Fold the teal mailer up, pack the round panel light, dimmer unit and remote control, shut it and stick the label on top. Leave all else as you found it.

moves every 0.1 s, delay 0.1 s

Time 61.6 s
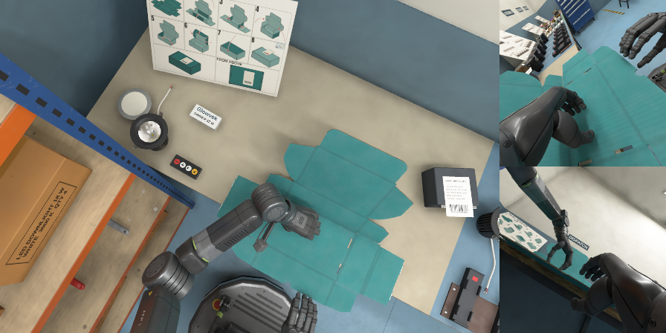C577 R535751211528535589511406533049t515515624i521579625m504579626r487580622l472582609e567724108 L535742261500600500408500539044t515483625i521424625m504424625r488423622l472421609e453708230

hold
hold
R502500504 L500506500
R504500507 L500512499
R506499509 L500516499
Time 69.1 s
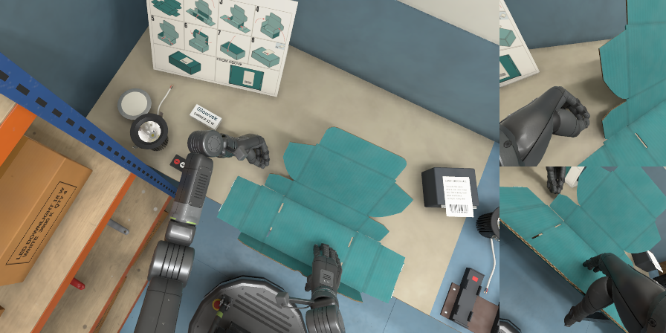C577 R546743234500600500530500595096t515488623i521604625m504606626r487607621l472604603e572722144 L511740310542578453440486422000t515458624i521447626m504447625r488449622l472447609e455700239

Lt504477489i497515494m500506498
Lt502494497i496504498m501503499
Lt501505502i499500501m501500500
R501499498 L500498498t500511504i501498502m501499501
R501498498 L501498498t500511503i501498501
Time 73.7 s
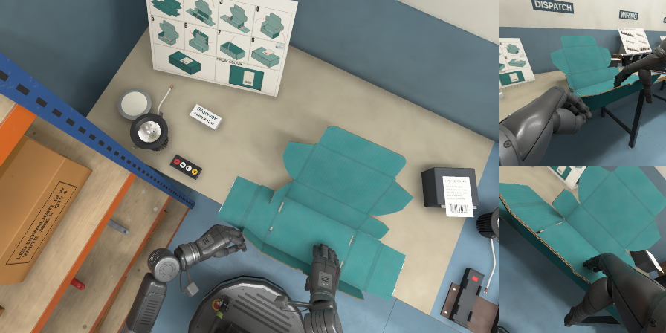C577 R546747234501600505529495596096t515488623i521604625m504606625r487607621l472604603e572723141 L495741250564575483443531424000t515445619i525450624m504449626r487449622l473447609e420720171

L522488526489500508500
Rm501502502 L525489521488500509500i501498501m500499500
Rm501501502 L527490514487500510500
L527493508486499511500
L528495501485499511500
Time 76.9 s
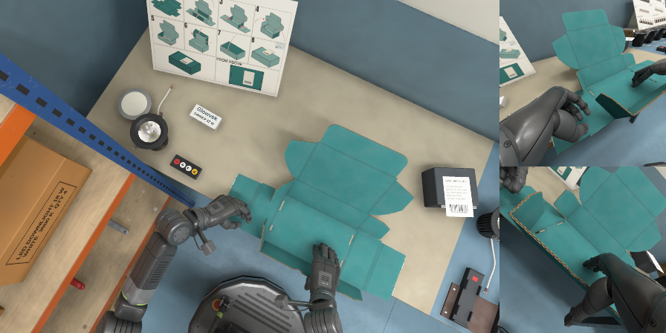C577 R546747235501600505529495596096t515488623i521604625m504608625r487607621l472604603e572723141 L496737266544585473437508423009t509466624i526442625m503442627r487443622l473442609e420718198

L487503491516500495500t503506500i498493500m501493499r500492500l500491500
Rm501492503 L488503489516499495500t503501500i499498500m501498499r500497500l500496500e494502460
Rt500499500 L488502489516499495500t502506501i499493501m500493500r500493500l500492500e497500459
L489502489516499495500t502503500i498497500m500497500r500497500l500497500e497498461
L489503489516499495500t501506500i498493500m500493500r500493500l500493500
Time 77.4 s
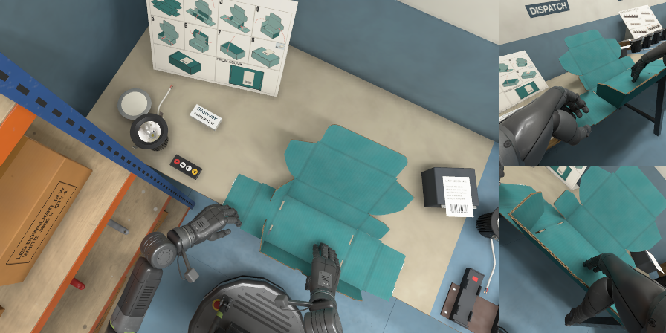C577 R546747235501600505529495596096t515488623i521604625m504607625r487607621l472604603e572723141 L488738262552585500439537430024t513473624i524434625m504434625r487434622l473432609e415718180

L490503488516499495500t501501500i498499500m500499500r500499500l500499500
L490502488516499495500t501506500i499494500m500494500r500494500l500494500
L490503488516499495500t501502500i500498500m500498500r500498500l500498500
Rm501492502 L489504489516499494500t501507500i500493500m500493500r500493500l500493500
L490505489516499494500t501502500i500499500m500498500r500498500l500498500e514499471
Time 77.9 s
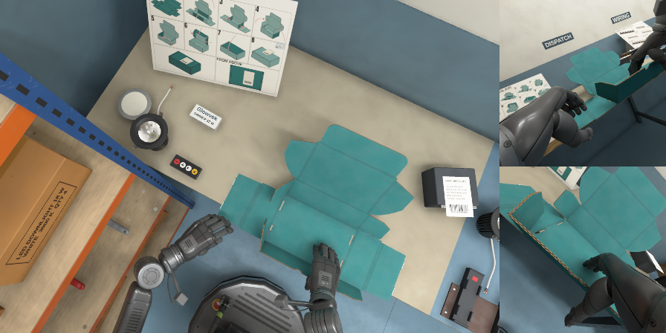C577 R546747235501600505529495596096t515487623i521604625m504607625r487607621l472604603e572722141 L482739256559577524445561443036t514479624i522428625m504428625r487428622l473426609e415716162

Rm501491502 L490507490516499494500t501507500i499494500m500493500r500493500l500493500e516500475
L491511491517499494500t501502500i499499500m500498500r500498500l500498500e518502480
Rt501501500 L494519494516499492500t500506500i500494500m501494500r500494500l500494500e520505490
L497529497515500491500t500501500i500498500m501499500r500499500l500499500e521509501
L501537501514500490500t500503500i500496500m500497500r500496500l500496500e525513513
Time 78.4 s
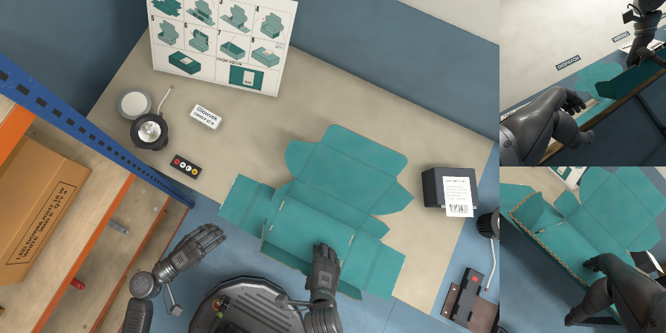C577 R546747235501600505529495596096t515488623i521604625m504607625r487607621l472604603e572723141 L477744253567559545455581461048t515485624i521422625m504421626r487421622l472419609e423717151

L504542503512500490500r500499500l500499500
Rt500499500 L506541504510500491500t500502500i500498500m500498500r500498500l500498500
Rm500491503 L506537504508501493500
L504523502505501496500
L502509501
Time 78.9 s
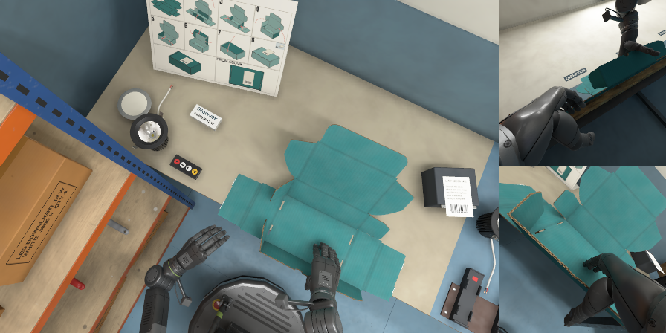C577 R546747235501600505529495596096t515487623i521604625m504607625r487607621l472604603e572722141 L479762254575538554469592478053t515487624i521419625m504419626r487419622l472416609e437724162

Rt500501500
Rm501491503
L501500501499500500500
L503501505t500501500i500499500r500499500
L509501515500500499500
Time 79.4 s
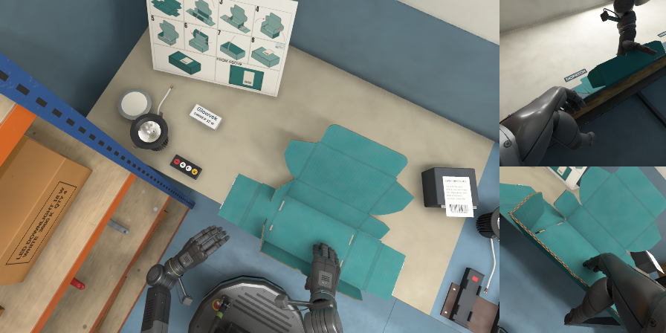C577 R546747235501600505529495596096t515488623i521604625m504607625r487607621l472604603e572722141 L479763254576537554469593478053t515487624i521419625m504419626r487418622l472416609e437725165

L515501524501500499500m500499500l500499500
L519501530502500498500t500501500
L517495526t500501500i500499500r500499500l500499500
L511482517500500500500m500499500e499500503
L505471507498500502500t500502500i500498500m500498500r500498500l500498500
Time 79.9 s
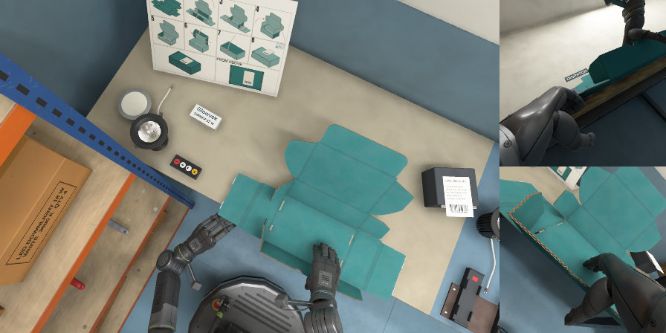C577 R546747235501600505529495596096t515488623i521604625m504606625r487607621l472604603e572723141 L486763264577534554472594480055t515488624i521418625m504418626r487418622l472415609e442726175

L503464502496501504500m500497500
L504462501495502506500t500503500i500497500m499495499r500497500e479494480
L506465500494502507500i500498500l500499500e468491485
Rm501490502 L506473498495502506500e468491491
L504486498m500498500
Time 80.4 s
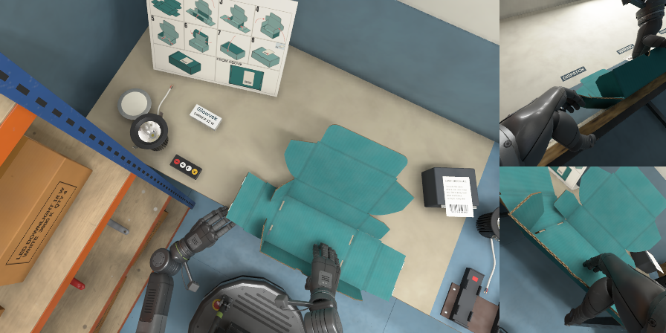C577 R546747235501600505529495596096t515488623i521604625m504607625r487607621l472604603e572722141 L488746266574545550463589474061t515491624i521416625m504414625r487414622l472413609e433724167

L502496500499501501500m500500501
Lm501501500
Li500498500m500502500
hold
hold
Le505501497
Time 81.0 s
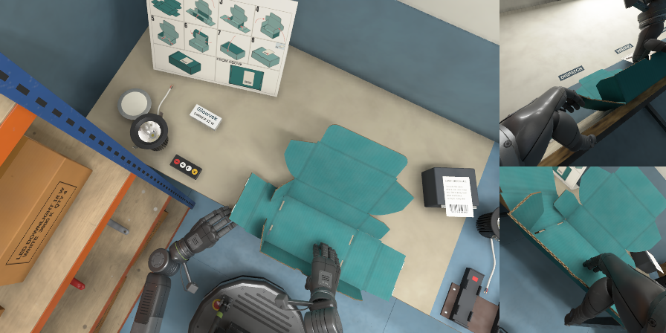C577 R546747235501600505529495596096t515488623i521604625m504606625r487607621l472604603e572723141 L488744265574547548462588473062t515492624i521415625m504415625r487414622l472413609e428723167

Le513503495
Le518504495
L502499500
Li501498500
hold
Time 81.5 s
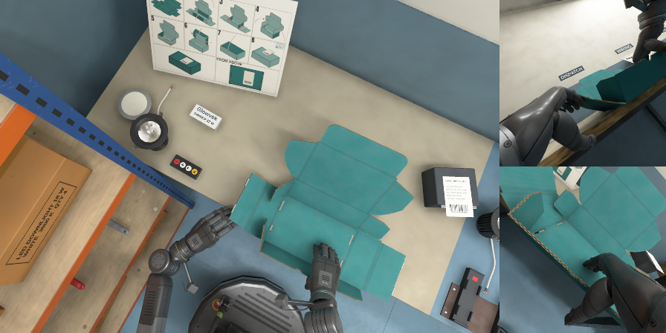C577 R546747235501600505529495596096t515488623i521604625m504606625r487607621l472604603e572723141 L489744265574547548462588473062t515492624i521415625m504415625r487414622l472413609e434724166

hold
Li501499500
Rm500491503
Le512502497
Le523504496
Li500500501e528505497
hold
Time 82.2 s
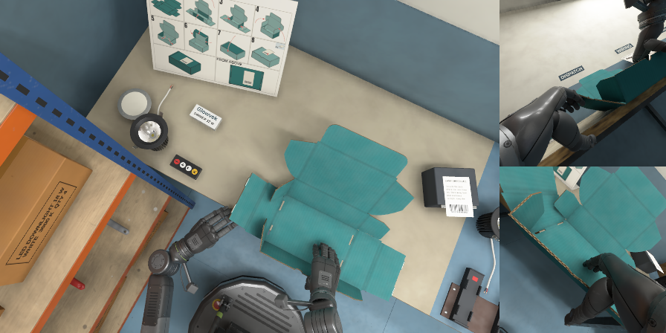C577 R546747235501600505529495596096t515488623i521604625m504607625r487607621l472604603e572723141 L488744265574547548462588473062t515492624i521414625m504415625r487414622l472413609e438725165

Le510501499
Li500500499
Li500500499
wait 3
Rm501490502
hold
Li500498499
hold
L503495501496501502500t500501500i500496499m500499500r500499500l501499500e489498499
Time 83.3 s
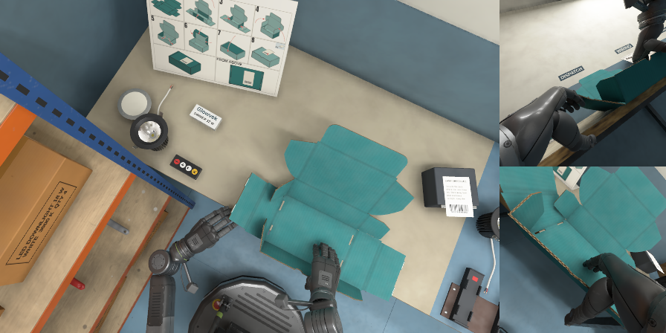C577 R546747235501600505529495596096t515488623i521604625m504606625r487607621l472604603e572722141 L489744265574547548462588473061t515492624i521416625m504415625r487414622l472413609e443725165

L507487500491504505500t500499500i500497500m501500500r500501500e469495500
L510481500487506508500t500502500i500495500m500497500r500498500e452491507
L511481500484507508500t500500501i500498501m500500501r501500500e449489515
Rm501490503 L511483504483506506500t500504500i500495500m500497500r500496500l500498500e456488523
L510487507482505505500t500501500i501497500m500500501r500499500l500499500e465489529
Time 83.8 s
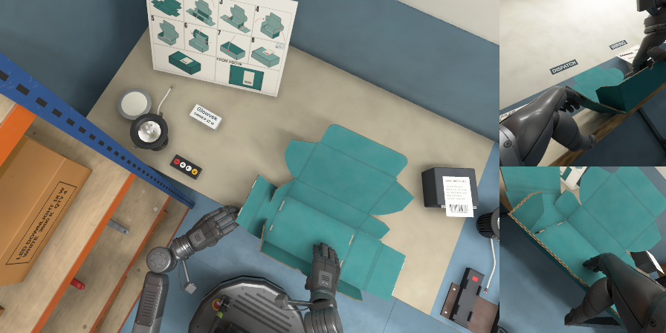C577 R546747235501600505529495596096t515488623i521604625m504607625r487607621l472604603e572723141 L491739265573558537454581465064t515492624i521413625m504413625r487413622l473411609e428722168

L509490510481505504500t500504500i501494500m500496500r500496500l500497499
L508491510481504504500t500501500i501497500m500499500r500499500l500499500
L507491511481504504500t500504500i500494500m500496500r500497500l500496499
L508491511481503503500t500501500i500497500m500499500r500499500l500498499
L508492513480502502500t500504500i500494500m500496500r500496500l500496499
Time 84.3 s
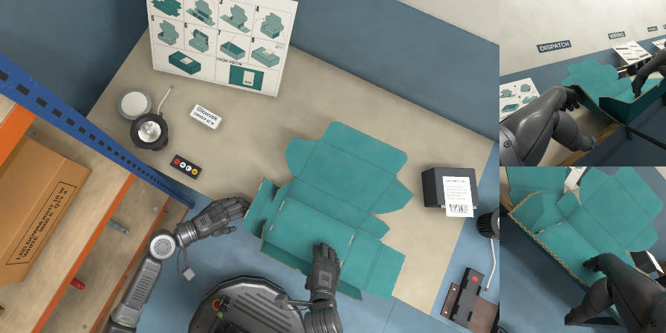C577 R546747235501600505529495596096t515488623i521604625m504606625r487607621l472604603e572723141 L495734267570571510444563446071t515496625i521408625m504411625r487410622l473409609e413717184

L508493513480501502500t500502500i501497500m500498500r500498500l499498499
L507493514480500502500t500504500i501494500m500496500r500496500l499495498
L507494514480499502500t500502500m500498500r500498500
L507494515480498501500t500504500i501494499m500496500r500496500l500497499
L508493515480498501500t500502500i501497499l500498499
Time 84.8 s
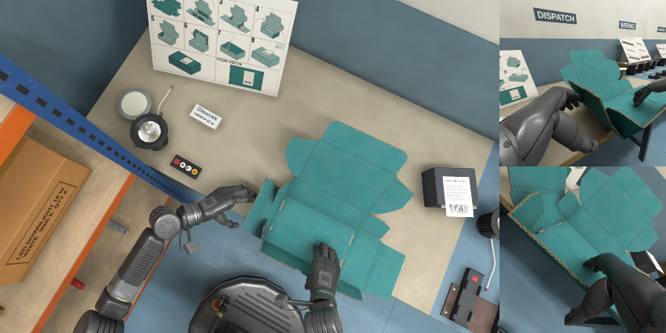C577 R546747235501600505529495596096t515488623i521604625m504606625r487607621l472604603e572723141 L498730272567572481440537429082t515501624i521402626m504406626r487405622l472405607e411712201

L510494518481498501500t500503500i501496499m500496500r500496500l500497499
L513496522482498501500m500498500r500498500
L517498527482497501500t500503500i500496499m500497500r500497500l500496498
L520499530482496502500i500498500m500499500r500499500
L521500533482496502500t501504500i500496500m500496500r500496500l500496498
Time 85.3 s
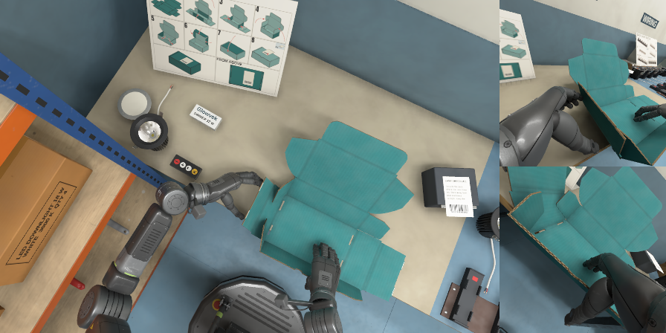C577 R546747235501600505529495596096t515488623i521604625m504606625r487607621l472604603e572723141 L503728281567563461443510419090t514505624i521398625m504402626r487401622l472402606e416709216

L521500534482495502500t501502500i500498500m500499500r500499499l500498499
L520500531483495501500t501503499m500496499r500496499l499496498
L518500528485496501500i500502501
Rm501491503 L513500520489497501500t502501500m500498500
L507499511
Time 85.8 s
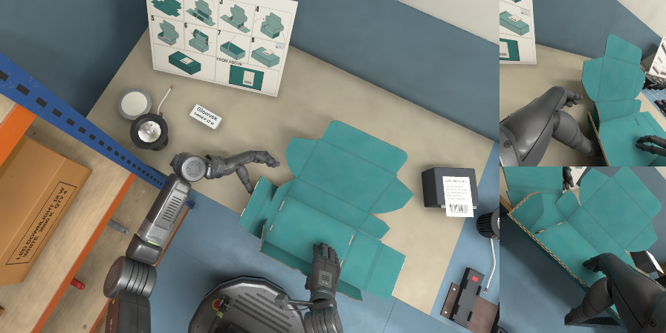C577 R546747235501600505529495596096t515488623i521604625m504606625r487607621l472604603e572723141 L512728296569551448448484416096t514510623i521395624m504397625r487397621l472398604e432704232

Li500501500
Lt503498501
hold
Lt503498501
Lt502498501
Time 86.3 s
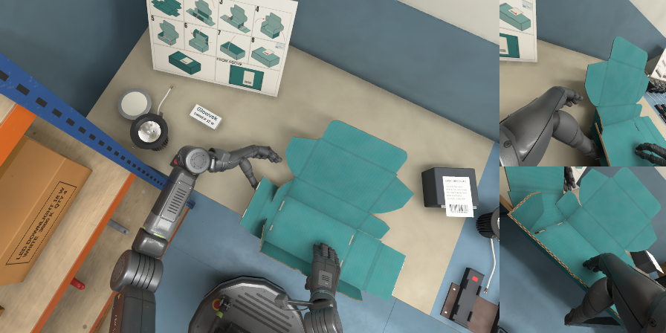C577 R546747235501600505529495596096t515488623i521604625m504606625r487607621l472604603e572723141 L514727299569549447450479416096t515511623i521397625m504397625r487396621l472398603e435702234

hold
Lt502497501
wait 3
Lt501499500
hold
hold
Rm500491502
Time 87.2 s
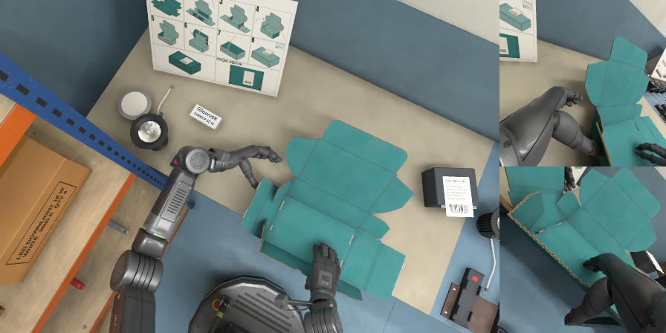C577 R546747235501600505529495596096t515488623i521604625m504606625r487607621l472604603e572723141 L514727299569549447450480416096t516509624i521397625m504397625r487396621l472398603e434702234

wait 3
Lt501500500
Lt500500499
hold
hold
Rm501492503 Lt501499500
Lt502497501
Lt502496501
hold
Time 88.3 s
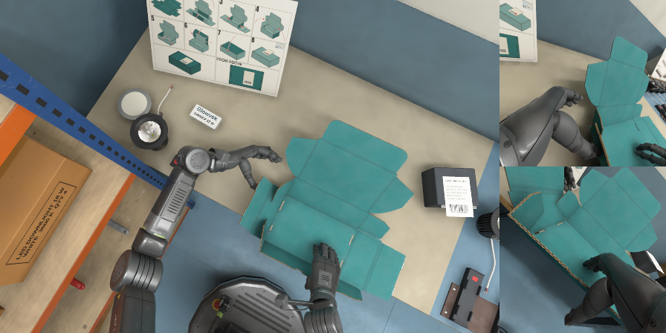C577 R546747235501600505529495596096t515488623i521604625m504606625r487607621l472604603e572723141 L514727299569549447450480416096t515509623i521397625m504397625r487396621l472398603e434703234

Lt502497501
hold
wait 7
R501511500493500502500t500501501i501500500m501489503r500498500l500499500 L502505509494501503500t502499500r500501500
R502510503491500503500t500504502i500498501m501492502r500497500l500498501 L503509516488502505500t502501500i500498500m500498500r500498500l500499499
R503510504490500503500m500493501r500496500l500498501 L507507516486504504500
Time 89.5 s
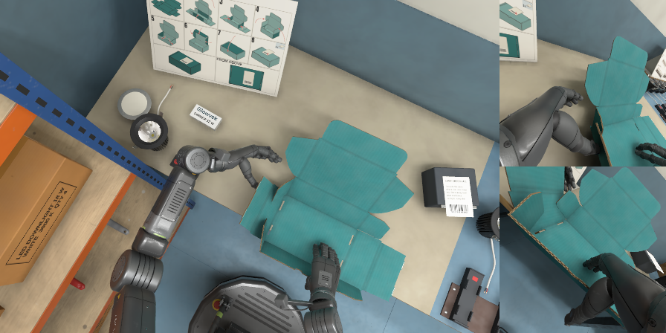C577 R546747235501600505529495596096t515488623i521604625m504606625r487606621l472603603e572723141 L514728299568548445450477417094t516506624i521397625m504397626r487396621l472398603e436702235

R503510504490500503500t500510502m501500500r500496500 L510504508489506502500t501499501i500501501m500501500r500501500l500501500
R503511503490500503500t500520503i500493502m500500501r500496500l500497502 L515499498493507499500t501498501i500502501m500501500r500501500l500499499
R503510502491500503500t501531502i500487503m500497502 L517495491496507497500t501496502i500504501m500504500r500504500l500499500
R502511501491500503500t501532500i500484503m500497502l500498501 L514494488497504496500t501496501
R502511500491500503500t501524499 L510494489498501495500t500497501i500501500m500502500r500504500l499500500
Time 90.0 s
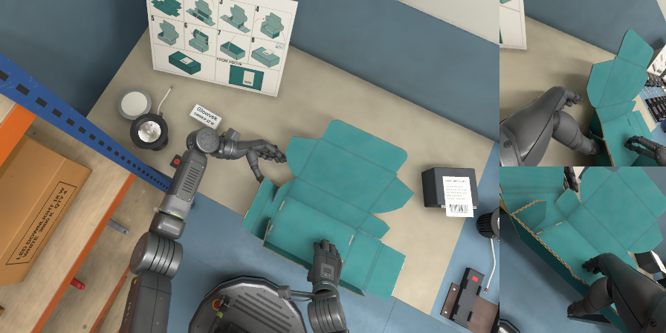C577 R547746237499600499529501596082t515502626i521600626m504598624r487600621l472601604e572721147 L518729302562540432443463426094t516507624i521397625m504397626r487396621l473401605e448694244

R502511499t501511499i500491501 L505495490499498494500t499501500m500499500r500503500
R501512499491500502500t500507498i500488501m500487500r500498500l500501500 L504493490500497493500t499491501i500506501m500503500r500505500l500504502
R501512499491500502500t500499499i500491500m500491500l500501500 L503494490500497493500t501473501i499516503m500508500
R502512499491500502500t499492499i500493500m500490500r500489501l500494502 L503494490499497493500t502455497i499524502m500513500
Rt499481499i501497498m500502500r500491500 L503495491499496494500t503460495i499521501m500511500
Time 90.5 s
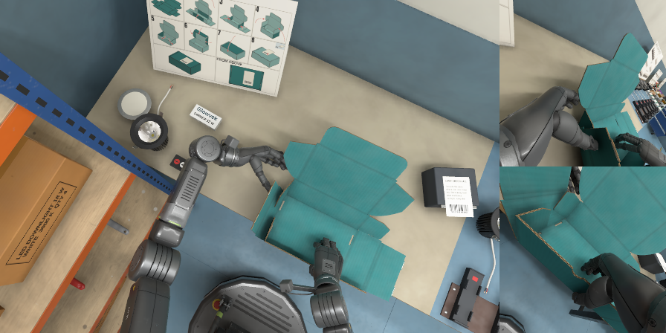C577 R547745239497600494529507595049t516525626i520592628m504586625r488598621l472598606e571720150 L521725296566531432440468427077t514496626i521404627m504402626r487403621l472403606e445700239

R502513498492500501500t499486499i501494499m500499500r500487500l500490503 L503495491499496494500t503472492i500517498m500510499r500503500l500502501
R502513497492500501500t500483498i501497498m500504500r500498500l499500500e503496508 L503495491499496494500t503480489i500523493m500522497r500508500l500506503
R502512497492499501500t500486498i501498499m500505500r500502500l499505498e507495508 L503495491499496494500t502486491i501522494m500523497r500511500l500507502
R502512497492499501500t500487498i501500499m500508500r500506500l499507498e505496507 L502495491499496494500t500502500i501511497m500515499r500508500l500505502
Ri501499500r500503500e501498506 L502494491500496493500t498517506i501500500m500503501r500512501l500512501
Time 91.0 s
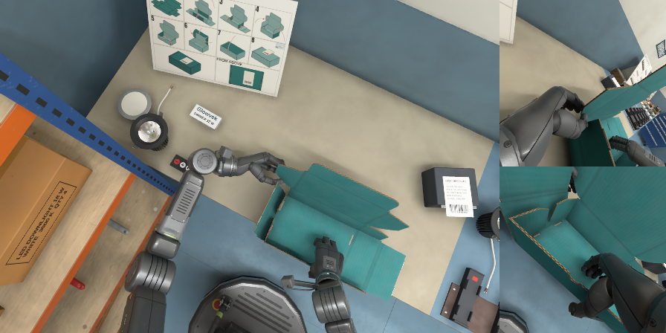C577 R547745240496600491529509595067t515506624i520590625m504585625r488587622l473586610e573719152 L522723292573523436441473424007t517450617i520433625m504423624r487409621l472407608e441706232

R501512497493500501500t500497500m500510501 L504494489500497493500t498534508i500488501m500490502r500507500l500508500
R501512497493500501500t500501500i501500501m500510501 L505496488500497493500t498527507i500493501m500497501r500513500l500513500
Rt500504501m500511502 L507498488499496493500t499533505i500490501m500493501r500503500l500502499
R503513498t500505501i500505502m500512502 L509501487499496493500t499525503i500499500m500500501r500504500l500504500
Rt500505501m500514502 L512503485500496492500t497532501i500494500m500494500r500495500l500495500
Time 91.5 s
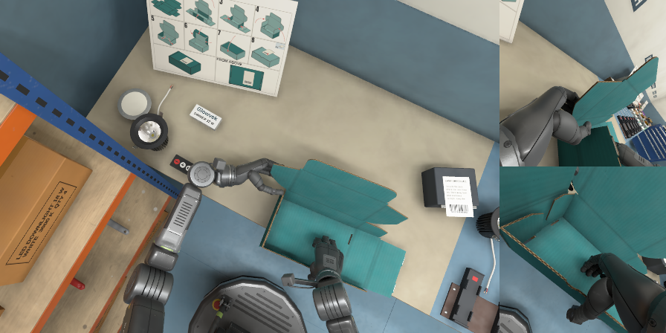C577 R547744240495599488528513595074t515497623i522586624m504585624r488591622l472592608e573718154 L524720287580513442445480419027t517468622i521427625m504427625r487425621l472423609e440712225

Rt500505500i500507501m500515501 L514505485500495492500t496527501i500499500m500499500r500499500l500499500
Rt500504500i500508500 L515508488499494493500t498514499i500497500m500496500r500496500l500496500
Rt500504501m500512501 L514514491497495495500t499503500m501500500r500499500l500499500
Rt500502501i499508500m500511501 L512518494498497498500t499489501
Rt500501501i499509500 L510519496500498501500t499490501i500503500m500501499r500498500l500499500
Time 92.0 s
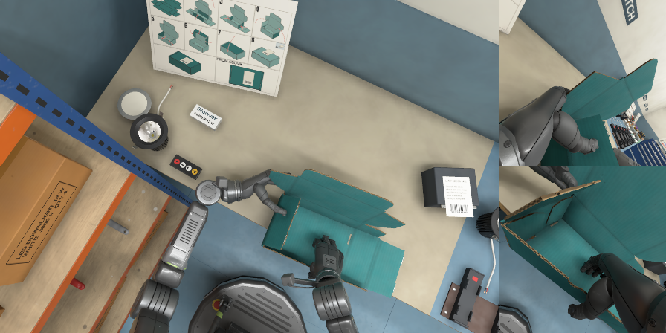C577 R547744240496599488528513595070t515503624i522587626m504590625r488591622l472592608e573718154 L529722281586502449450485415063t516499624i521422625m504421626r487421622l472419609e443718215

Ri499510499 L510516498503500505500t499474499i500511499m500505499
L510513500505501506500t500462494i499520496m500511497r500507500l500507500
Ri499510499 L508509503505501506500t499474496i499514497m500508498
Rt500502500i500505500m500502501r500496500l500496501 L505508503503500505500t498487497i500512498m500511499r500510500l500509500
Rt500507500i500501500m500499500r500495500 L502505503502500504500t497502500i500506500m500509501r500511500l500510500
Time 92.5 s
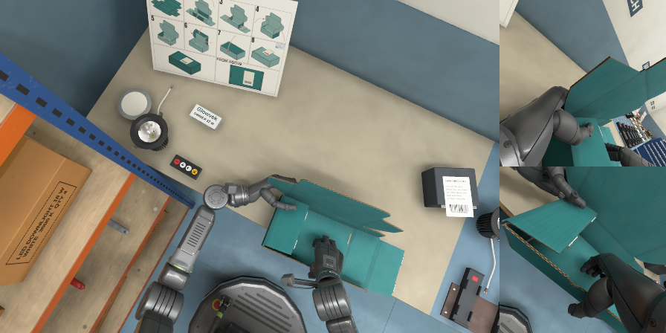C577 R547744240496599488528513595071t515504625i521587626m504591625r488591622l472592608e573718154 L533728280586509449450486414018t520467622i520437623m504430623r487426622l472424609e445719214

Rt500508500i499500500m500498500 Lt496506501i500503501m500507501r500513500l501513500
R503514497494501501500t500507500i499499499m500497500r500496500l500498500 Lt496506502i500502501m500504501r500512500l501512500
Ri499499500m500497501r500495500l500496500 Lt496506502i500501501m500502501r500509500l501509500
Rm500496501r500495500l500495500 Lt496514502i500488502m500489502r500488500l499492501
Rt500501500m500497501 Lt497514501i500479501m500480500r501478499l500476500
